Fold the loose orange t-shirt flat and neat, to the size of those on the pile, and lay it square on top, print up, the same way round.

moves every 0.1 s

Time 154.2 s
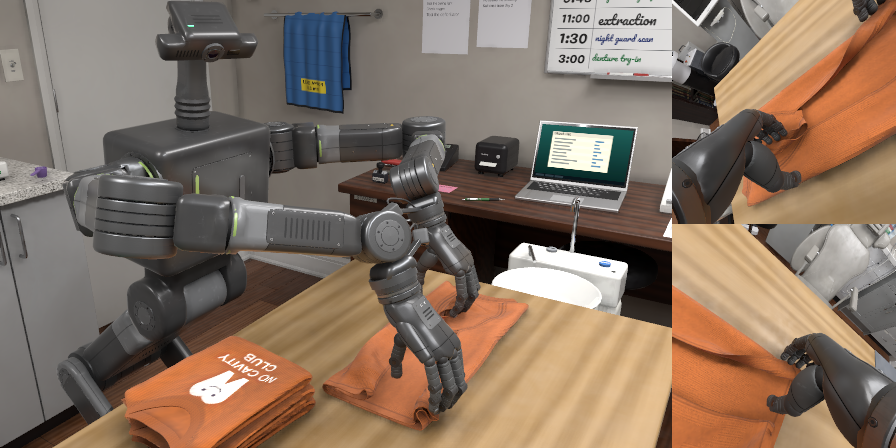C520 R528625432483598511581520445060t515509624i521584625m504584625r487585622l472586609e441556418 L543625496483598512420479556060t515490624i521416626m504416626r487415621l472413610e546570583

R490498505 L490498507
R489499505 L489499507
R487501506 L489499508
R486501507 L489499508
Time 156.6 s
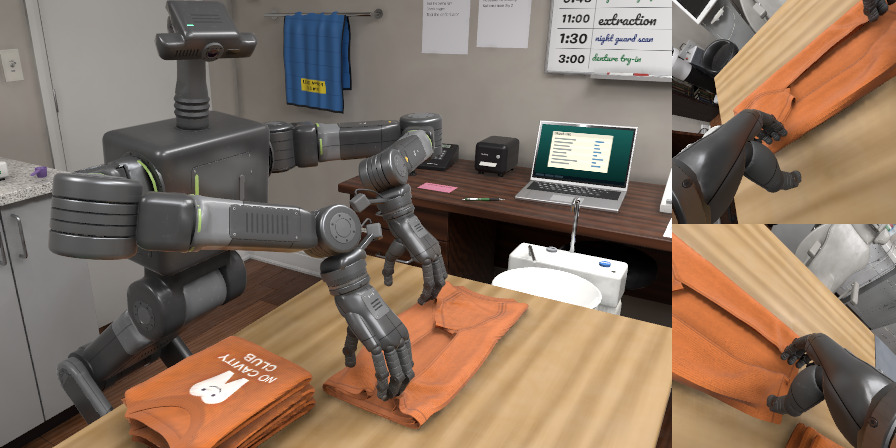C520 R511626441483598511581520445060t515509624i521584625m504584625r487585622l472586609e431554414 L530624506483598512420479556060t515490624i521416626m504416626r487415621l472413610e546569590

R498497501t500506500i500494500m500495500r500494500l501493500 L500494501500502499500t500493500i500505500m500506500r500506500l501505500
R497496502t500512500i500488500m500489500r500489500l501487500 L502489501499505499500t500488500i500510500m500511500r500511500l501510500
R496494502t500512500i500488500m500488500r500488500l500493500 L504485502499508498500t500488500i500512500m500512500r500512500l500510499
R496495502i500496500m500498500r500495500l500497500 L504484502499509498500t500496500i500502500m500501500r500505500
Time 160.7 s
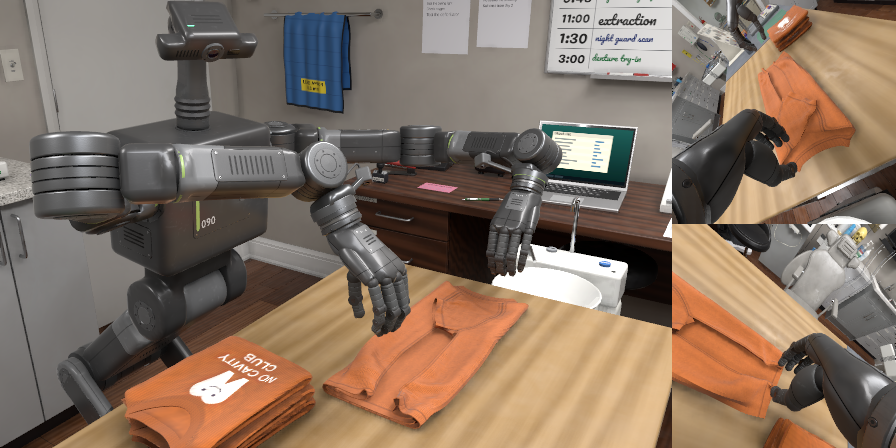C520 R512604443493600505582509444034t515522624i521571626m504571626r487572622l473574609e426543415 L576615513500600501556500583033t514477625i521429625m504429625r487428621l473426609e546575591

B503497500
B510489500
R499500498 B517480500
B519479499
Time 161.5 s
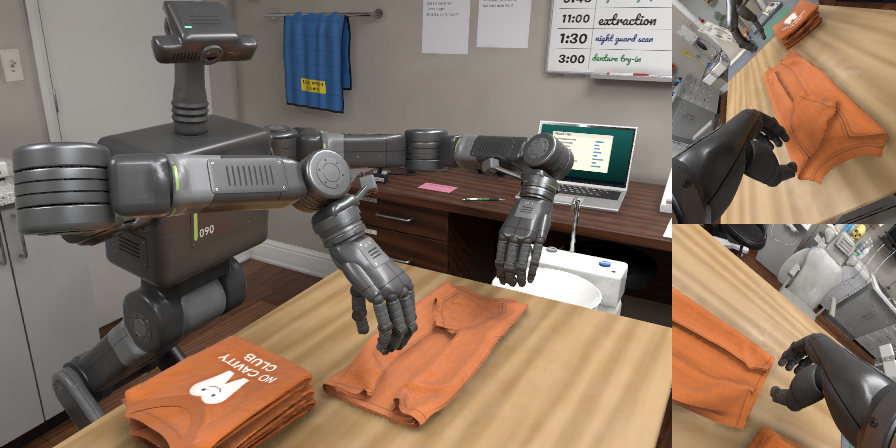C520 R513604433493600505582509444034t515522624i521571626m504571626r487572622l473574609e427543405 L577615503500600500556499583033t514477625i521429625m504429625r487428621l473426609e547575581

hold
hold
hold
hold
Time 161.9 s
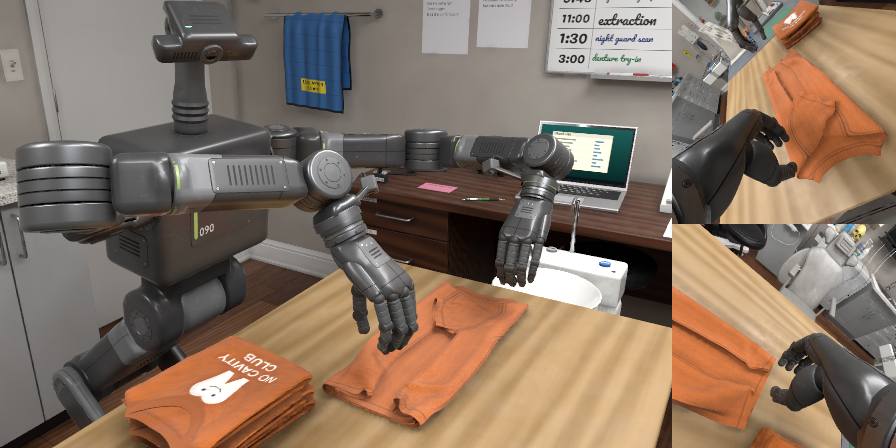C520 R513604432493600505582509444034t515522624i521571626m504571626r487572622l473574609e427543405 L578615502500600501556499583033t514477625i521429625m504429625r487428621l473426609e547575580

hold
hold
hold
hold
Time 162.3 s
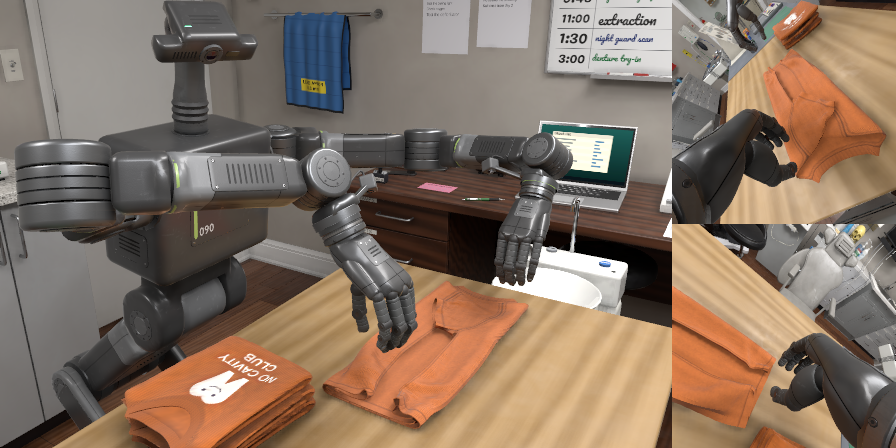C520 R513604433493600505582509444034t515522624i521571626m504571626r487572622l473574609e427543405 L578615503500600500556500583033t514477625i521429625m504429625r487428621l473426609e547575580

R499500500
R499500504502500500500
R500501509505500500500
R501502515508501500500e504501501
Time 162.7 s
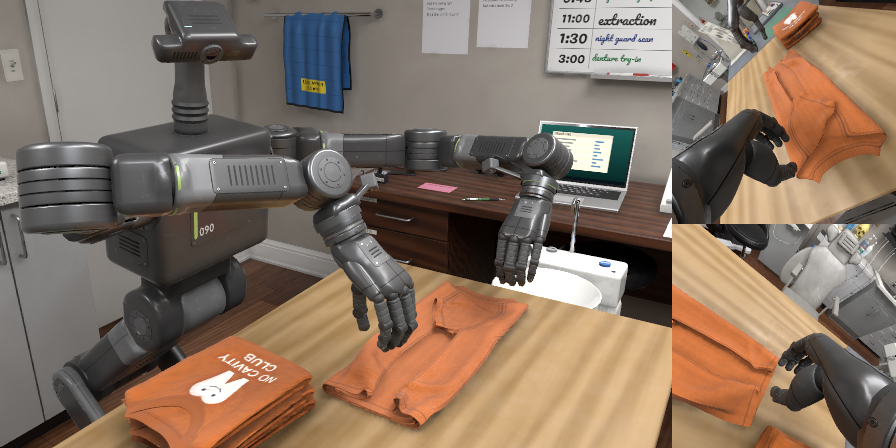C520 R514605435493599509582511444034t515522624i521571626m504571626r487572622l473574609e428544405 L578615503500600501556500583033t514477625i521429625m504429625r487428621l473426609e547575580

R501503521512501500500e504501501
R501503527515502500500e505502501
R501503532518502501500e505504500
R502502538521503501500e508503502
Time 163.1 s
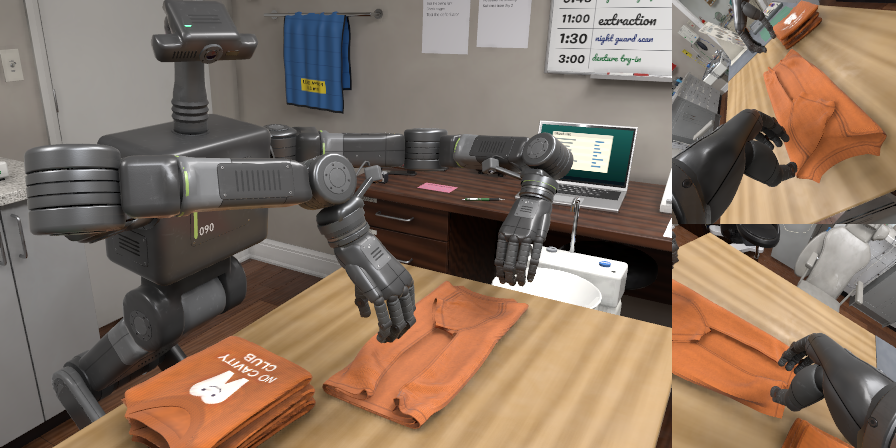C520 R514606448492595531580524446034t515522624i521571626m504571626r487572622l473574609e429544405 L578615503500600501556500583033t514477625i521429625m504429625r487428621l473426609e547575580

R503499543524504501500e508503502
R503496547527506502500e510506502
R503491550530507503500e509507501
R504486553533509505500e512509502
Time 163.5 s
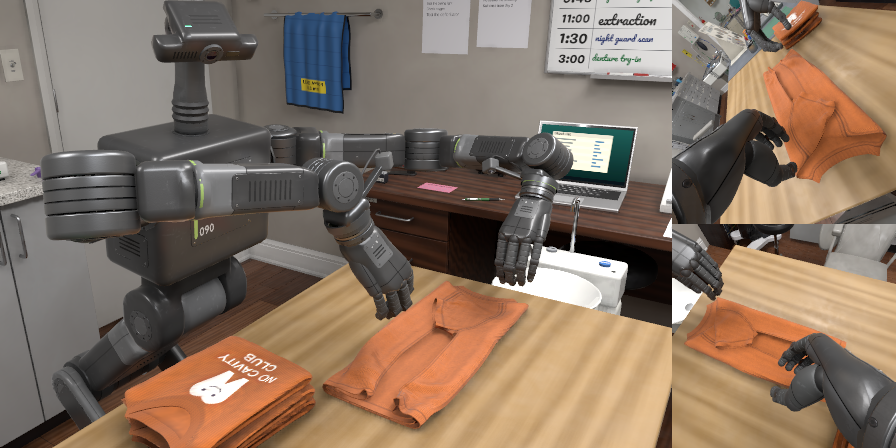C520 R516603468494576565575547453034t515522624i521571626m504571626r487572622l473574609e433546406 L578615503500600500556500583033t514477625i521429625m504429625r487428621l473426609e547575580

R506481553535510506500e511508502
R508476552537512507500e512508503
R510470549539514509500e512509503 Le500501499
R513464545541516512500e513510503
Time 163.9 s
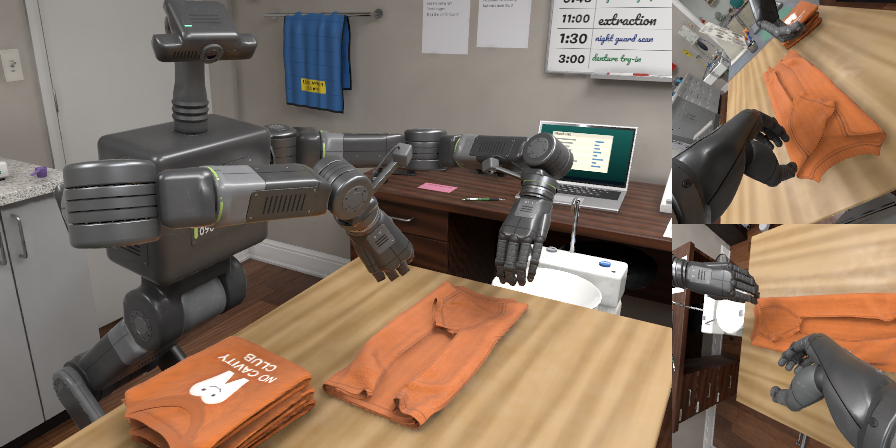C520 R520594488500540592563571469034t515522624i521571626m504571626r487572622l473574609e438549408 L578615503500600500556500583033t514477625i521429625m504429625r487428621l473426609e547575580

R516461539542518514500e513512503
R520460532542519516500e514513504
R524459523543521519500e513512504
R528462515543522522500e514512505
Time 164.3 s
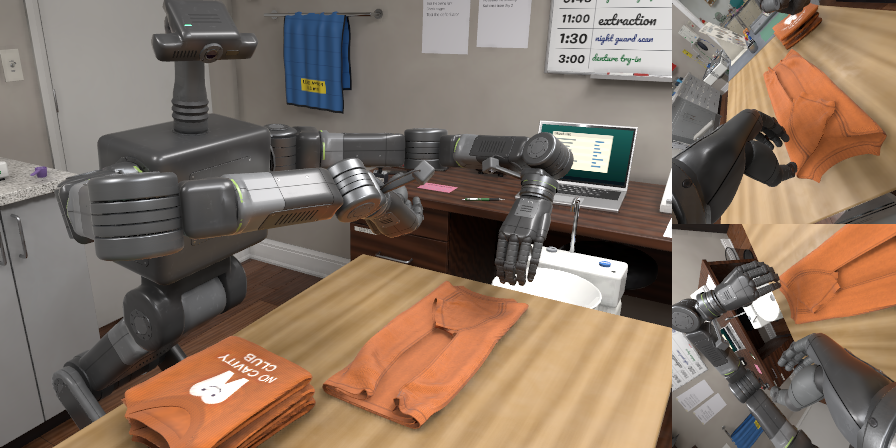C520 R531574502528479594537592510034t515522624i521571626m504571626r487572622l473574609e443553409 L578615503500600500556500583033t514477625i521429625m504429625r487428621l473426609e547575580

R531468506543522524500e514514505
R533474499543523527500e514516505
R534482492542523529500e513513506
R533493488541523531500
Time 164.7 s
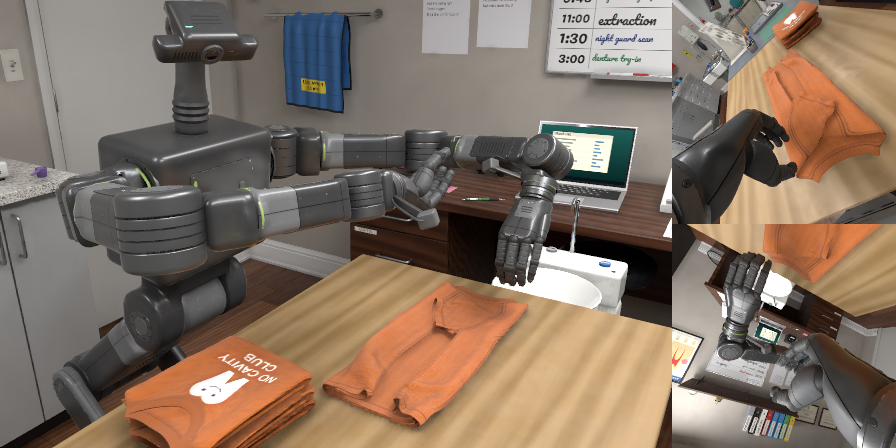C520 R547564500568452556513582555034t515522624i521571626m504571626r487572622l473574609e449558412 L578615503500600500556500583033t514477625i521429625m504429625r487428621l473426609e547575580

R531504485539523533500
R529512480538523535500
R528514471538525535500e509512505
R523517466536527534500e506511503
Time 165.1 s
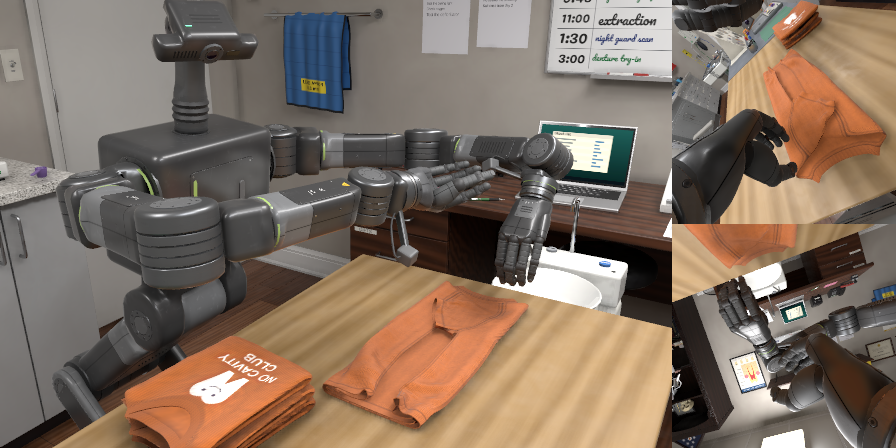C520 R561570489597476506506546588034t515522624i521571626m504571626r487572622l473574609e453563414 L578615503500600501556500583033t514477625i521429625m504429625r487428621l473426609e547575580

R515523467534527535500e506512503
R506528473533525536500e505511503
R498533480531522536500e505511503
R490535487529520535500e504509503
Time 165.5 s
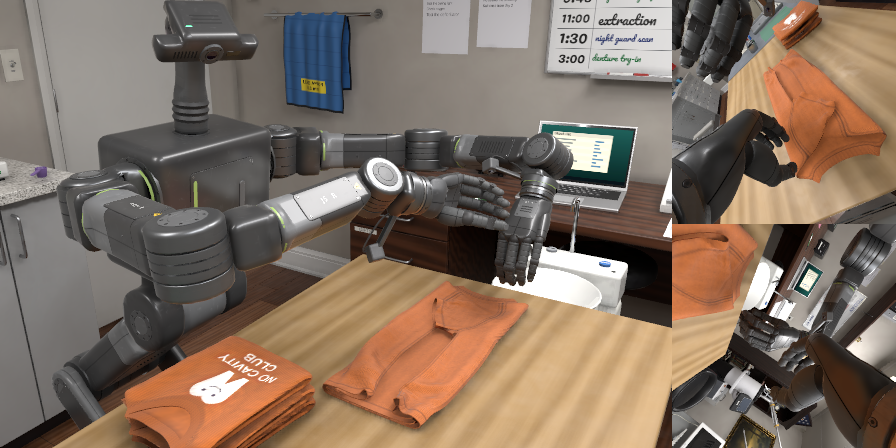C520 R563582478594524476521515597034t515522624i521571626m504571626r487572622l473574609e455567415 L578615503500600500556500583033t514477625i521429625m504429625r487428621l473426609e547575580

R484535492526518535500e504509503
R478532499524515534500e504508503
R474528504521513532500e504508503
R471523507519511531500e504507503
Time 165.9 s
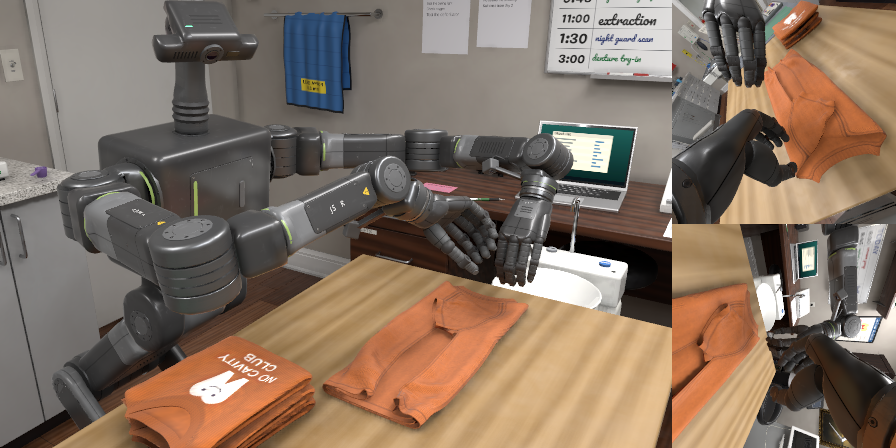C520 R554598477564572474541497591034t515522624i521571626m504571626r487572622l473574609e457571416 L578615503500600501556500583033t514477625i521429625m504429625r487428621l473426609e547575580

R469519510517509529500e504507503
R469514511515507527500e503506503
R471510511513506524500e503506503
R473506510511504522500
